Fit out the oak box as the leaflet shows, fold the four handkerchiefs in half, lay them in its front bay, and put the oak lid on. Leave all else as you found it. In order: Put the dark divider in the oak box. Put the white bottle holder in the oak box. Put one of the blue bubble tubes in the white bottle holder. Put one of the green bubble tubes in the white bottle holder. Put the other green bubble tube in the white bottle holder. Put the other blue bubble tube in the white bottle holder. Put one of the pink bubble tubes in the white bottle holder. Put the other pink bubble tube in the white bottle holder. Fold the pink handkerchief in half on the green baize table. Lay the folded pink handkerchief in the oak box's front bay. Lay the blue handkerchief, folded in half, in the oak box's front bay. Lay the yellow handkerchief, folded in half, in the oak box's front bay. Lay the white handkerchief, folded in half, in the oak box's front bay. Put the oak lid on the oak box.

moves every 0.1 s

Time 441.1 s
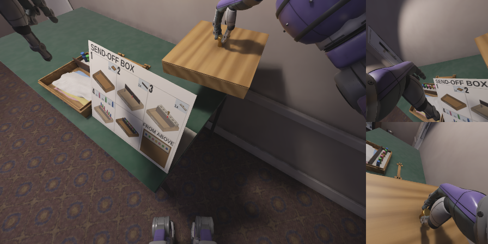C558 R533566377499600502456497590016t515530624i524560625m506563626r490544556e583544297 L427543332497597526513526404061t515505625i515401625m506457574r490460566e377533252 E500558

R502476492e504491499
R501481494e502491500
R501487496
R500492498
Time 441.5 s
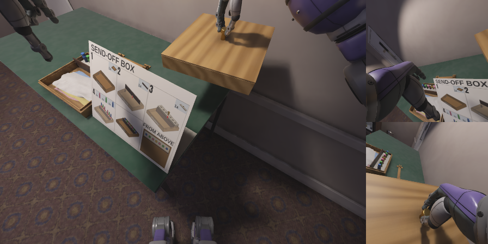C558 R533560375499600502456498590016t515530624i524560625m506563626r490544556e585542297 L427544332497597526513526404061t515505625i515401625m506457574r490460566e377533252 E500558

hold
Rt501524491
hold
R500498499
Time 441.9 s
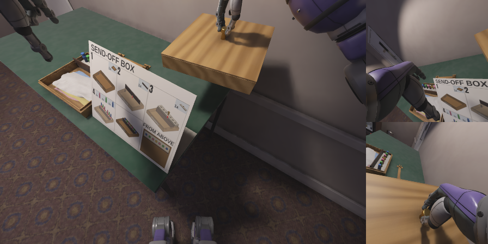C558 R533560375499600502456498590016t515530624i524560625m506563626r490544556e585541297 L427544332497597526513526404061t515505625i515401625m506457574r490460566e377533252 E500558

R500492499e497498501 L500494499e501500502
R500483499e493494500 L500485499501500500500e502496503
R499474499501500500500e490486499 L500477499e503491503
R500468499e489480497 L499472498501500500500e504486503
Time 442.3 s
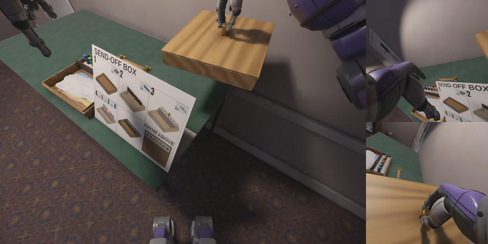C558 R533557377499600503456497590016t515530624i524560625m506563626r490544556e582544299 L427541333497596527513527405061t515505625i515401625m506457574r490460566e378537255 E500558

R500468499501500500500e489477497 L500472498501500500500e505484503
R500472499e490477496 L500474499e505483501
R500473500501501499500e491475494 L500476499e504482499
R500477500e491476493 L500479499e504482497
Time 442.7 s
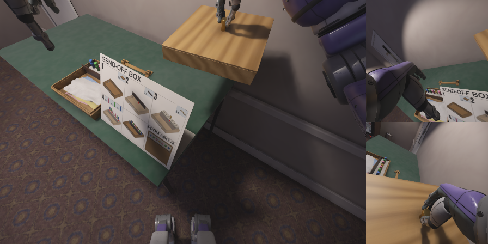C558 R533556382500600504457496590016t515530624i524560625m506563626r490544556e578545303 L427541338497596528513528405061t515505625i515401625m506457574r490460566e380541261 E500558

R500477499501500500500e490476492 L500479499e505483497
R500477499e488474491 L500478499e506483497
R500479500500500500500e485473490 L500480500e507485497
R500486500e482475490 L500486501e508488496
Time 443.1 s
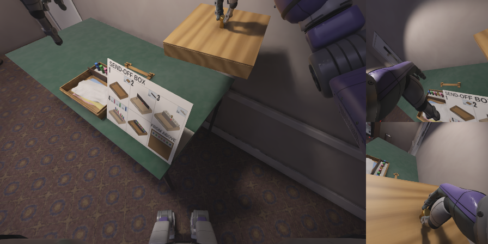C558 R533558390499600504457496590016t514530624i524560625m506563626r490544556e573545307 L427542346497596528513528405061t515505625i515401625m506457574r490460566e382544268 E500558

R499495501498500500500e480478489 L500493502499500500500e509492495
R500505501498500500500e485491493 L500503503498500500500e507500498
R500508501 L500506502e504504501
hold
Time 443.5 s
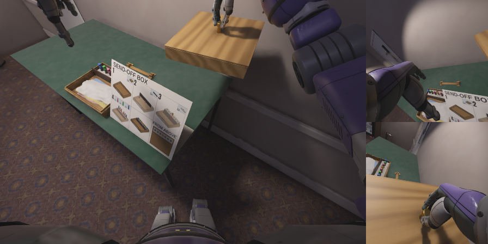C558 R533565396499600501457499590016t514530624i524560625m506563626r490544556e567544309 L427548352497597525513525404061t515505625i515401625m506457574r490460566e385547272 E500558

hold
hold
B499500500
B494504498
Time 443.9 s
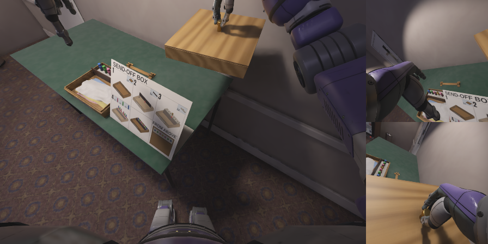C558 R533563396499600502457498590016t514530624i524560625m506563626r490544556e567544309 L427547352497597526513526404061t515505625i515401625m506457574r490460566e385547272 E500558

B486511495
B475520492
B466526489
R496494495 B459531487
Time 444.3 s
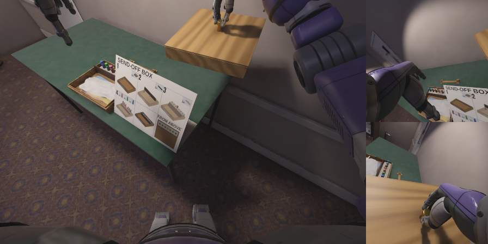C558 R533563396499600502457498590016t514530624i524560625m506563626r490544556e569544311 L427547352497597526513526404061t515505625i515401625m506457574r490460566e387547273 E500558

B456533486
B456533486
B460531487
B466526489
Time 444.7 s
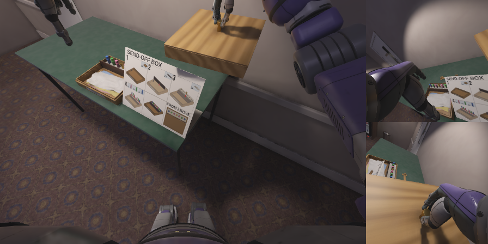C558 R533563396499600502457498590016t514530624i524560625m506563626r490544556e569544312 L427547352497596526513526404061t515505625i515401625m506457574r490460566e387547274 E500558

B474520491
R502499502499500500500 B484512495
hold
B501502499
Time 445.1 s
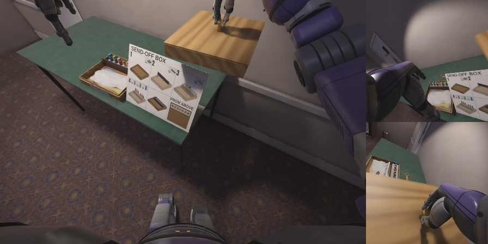C557 R533563396500600502457498590016t515530624i524560625m506563626r490544556e568544310 L427546352497596526513526405061t515505625i515401625m506457574r490460566e386547273 E500558

B502504498
B502508496
B502512494
L498499498500500500500 B503516492
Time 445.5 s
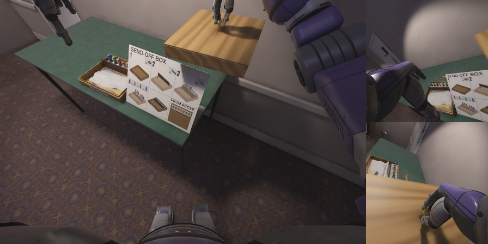C558 R533563396499600502457498590016t514530624i524560625m506563626r490544556e568544310 L427546352497596526513526404061t515505625i515401625m506457574r490460566e386547272 E500558

R499498500 B503519491
B504521490
B504524489
B505527487
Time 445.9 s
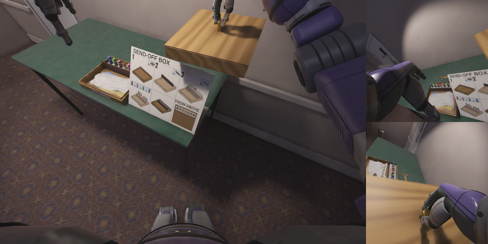C558 R533563396499600502457498590016t514530624i524560625m506563626r490544556e568544309 L427547352497597526513526404061t515505625i515401625m506457574r490460566e386547271 E500558

B506529486
B507532485
Rt503524491i498489496m500486493 B507533485
B507534484
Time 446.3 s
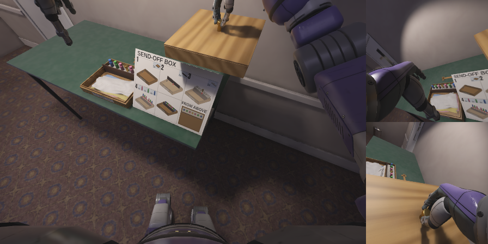C558 R533563396499600501457498590016t515530624i524560625m506563626r490544556e569544309 L427547352497597526513526404061t515505625i515401625m506457574r490460566e387547271 E500558

B507536482
B508538481
B508539481
B508541481
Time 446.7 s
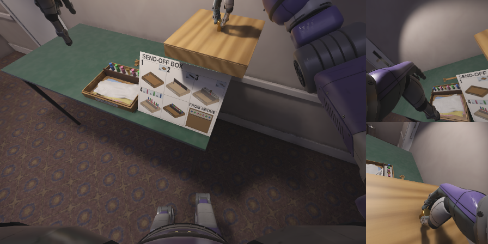C558 R533563396499600502457498590016t515530624i524560625m506563626r490544556e569544309 L427547352497597526513526404061t515505625i515401625m506457574r490460566e387547271 E500558

B508540481
B508540481
B508540481
B508541481
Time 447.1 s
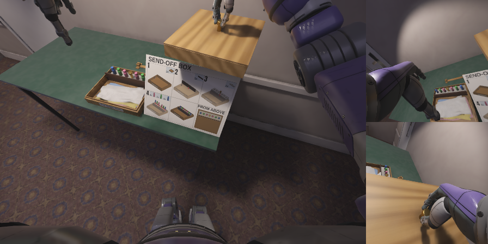C558 R533563396499600502457498590016t515530624i524560625m506563626r490544556e569544309 L427547352497597526513526404061t515505625i515401625m506457574r490460566e387547271 E500558

B508539481
B509539481
B508537482
B507536483
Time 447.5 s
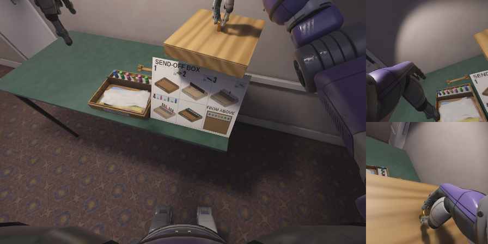C558 R533563396499600502457498590016t515530624i524560625m506563626r490544556e569544309 L427547352497597526513526404061t515505625i515401625m506457574r490460566e387547271 E500558

B507534484
B507532485
B506531485
B505528486
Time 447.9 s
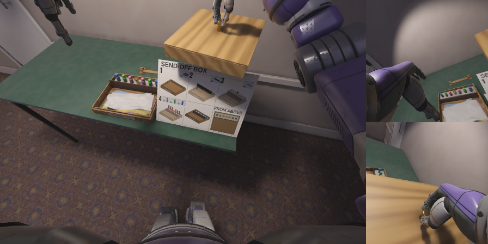C558 R533563396499600502457498590016t515530624i524560625m506563626r490544556e568544309 L427547352497597526513526404061t515505625i515401625m506457574r490460566e387547271 E500558

B505525488
B505522490
B504519491
B503516492
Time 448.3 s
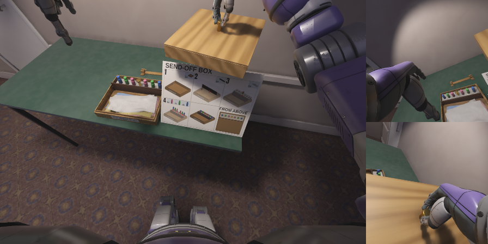C558 R533563396499600502457498590016t515530624i524560625m506563626r490544556e568544309 L427547352497597526513526404061t515505625i515401625m506457574r490460566e386547272 E500558

B502514493
B502511495
B502507497
B501503498
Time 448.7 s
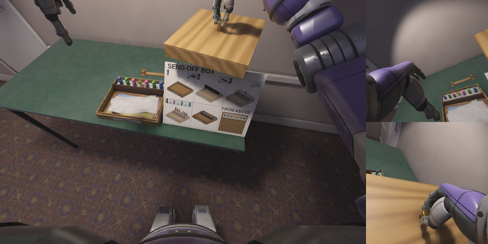C558 R533563396500600502457498590016t515530624i524560625m506563626r490544556e568544309 L427547352497597526513526404061t515505625i515401625m506457574r490460566e386547272 E500558

B500502499
B500502499
B500504499
B500506498
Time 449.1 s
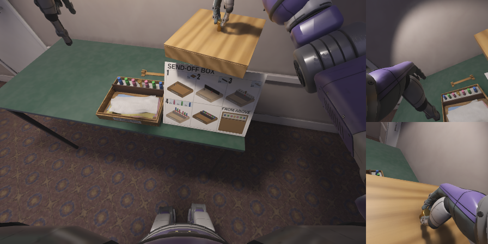C558 R533563396499600502457498590016t515530624i524560625m506563626r490544556e567544309 L427546352497597526513526404061t515505625i515401625m506457574r490460566e385547272 E500558

B501509497
B501511497
B501514496
B501516495
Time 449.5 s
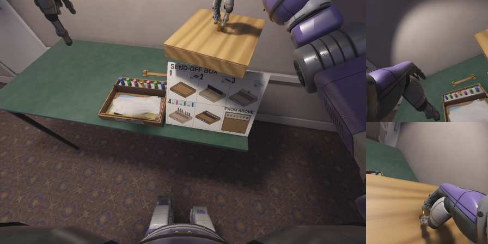C558 R533563396499600502457498590016t515530624i524560625m506563626r490544556e568544309 L427547352497597526513526404061t515505625i515401625m506457574r490460566e386547272 E500558

B501518494
B501519494
B501521494
B502523493
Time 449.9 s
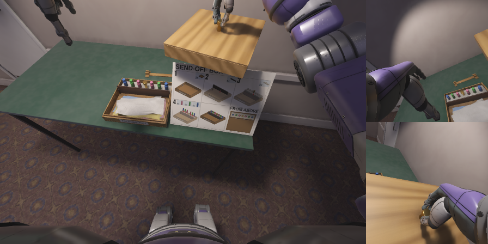C558 R533563396499600502457498590016t515530624i524560625m506563626r490544556e568544309 L427546352497597526513526404061t515505625i515401625m506457574r490460566e386547272 E500558

B502525492
B502527491
B502529491
B502531491
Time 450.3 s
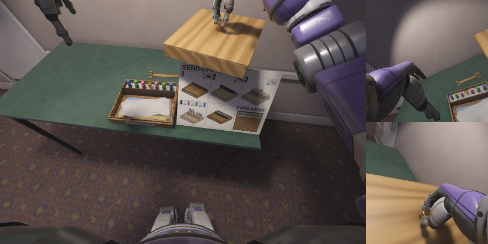C558 R533563396499600502457498590016t515530624i524560625m506563626r490544556e568544309 L427546352497597526513526404061t515505625i515401625m506457574r490460566e387547272 E500558

B502532490
B503533489
B503534489
B503536489
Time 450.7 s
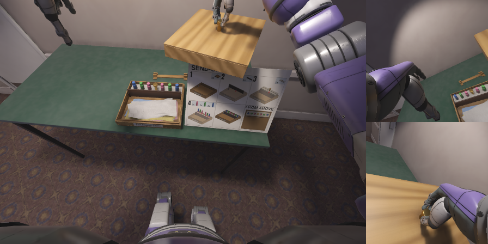C558 R533563396499600502457498590016t515530624i524560625m506563626r490544556e568544309 L427546352497597526513526404061t515505625i515401625m506457574r490460566e387547272 E500558

B503537489
B503538488
B502538488
B503539488
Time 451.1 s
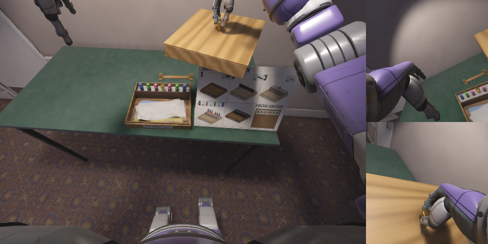C558 R533563396499600502457498590016t515530624i524560625m506563626r490544556e569544309 L427547352497597526513526404061t515505625i515401625m506457574r490460566e387547272 E500558

B503539487
B503541487
B503541487
B503542487
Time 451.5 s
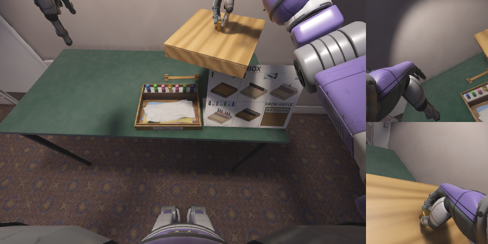C558 R533563396499600502457498590016t515530624i524560625m506563626r490544556e569544310 L427547352497597526513526404061t515505625i515401625m506457574r490460566e387547272 E500558

B503542487
B503542487
B503541487
B503541487
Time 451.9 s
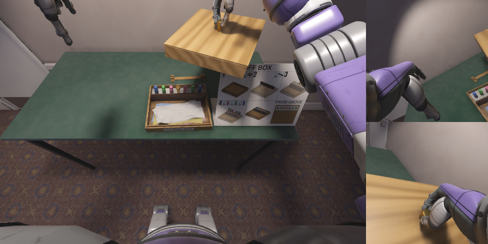C558 R533563396499600502457498590016t515530624i524560625m506563626r490544556e569544309 L427547352497597526513526404061t515505625i515401625m506457574r490460566e387547272 E500558

B504542487
B504541487
B503539488
B502539488
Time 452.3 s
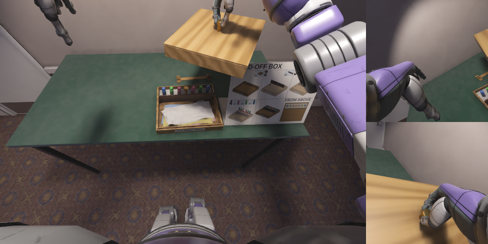C558 R533563396499600502457498590016t515530624i524560625m506563626r490544556e569544309 L427547352497597526513526404061t515505625i515401625m506457574r490460566e387547271 E500558

Ri498490497 B503538488
B503538488
B503537488
B503536488
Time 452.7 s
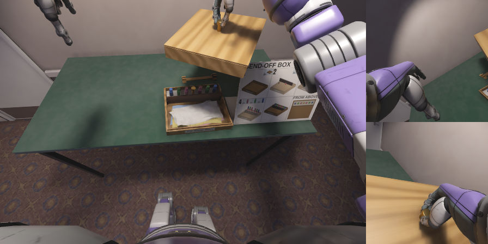C558 R533563396499600502457498590016t515530624i524560626m506563626r490544556e569544309 L427547352497597526513526404061t515505625i515401625m506457574r490460566e387547271 E500558

B502535489
B502533490
B502531490
B502531490
